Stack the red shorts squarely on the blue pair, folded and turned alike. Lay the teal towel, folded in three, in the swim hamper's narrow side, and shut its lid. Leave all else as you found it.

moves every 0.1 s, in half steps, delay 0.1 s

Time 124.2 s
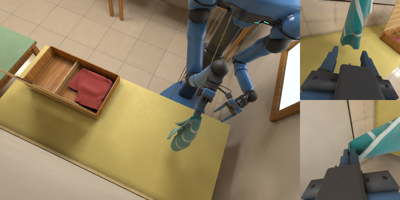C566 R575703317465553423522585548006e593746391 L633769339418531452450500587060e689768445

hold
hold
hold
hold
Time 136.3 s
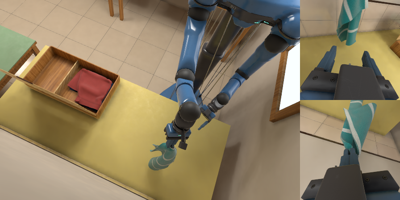C566 R544715287483591463598521505005e568710371 L596776328428534440436500577069e692773420

hold
hold
hold
hold
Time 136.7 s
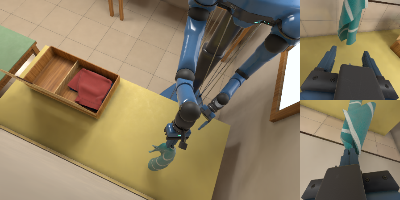C566 R544715287483591463598521505005e568710371 L596776328428534440436500577069e692773420

hold
hold
hold
hold
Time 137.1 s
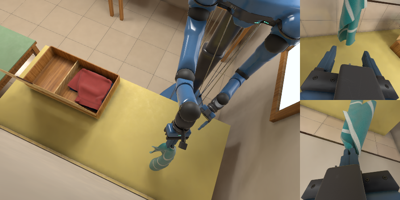C566 R544715287483591463598521505005e568710371 L596776328428534440436500577069e692773420

hold
hold
hold
hold
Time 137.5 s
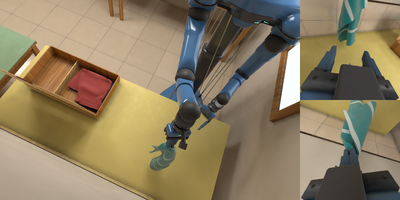C566 R544715287483591463598521505005e568710371 L596776328428534440436500577069e692773420

hold
hold
hold
hold
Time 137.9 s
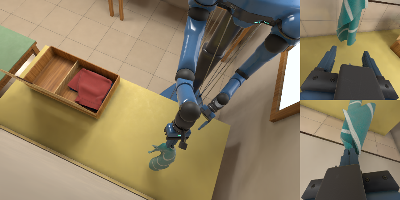C566 R544715287483591463598521505005e568710371 L596776328428534440436500577069e692773420

hold
hold
hold
hold
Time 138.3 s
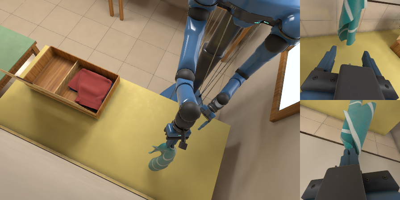C566 R544715287483591463598521505005e568710371 L596776328428534440436500577069e692773420

hold
hold
hold
hold
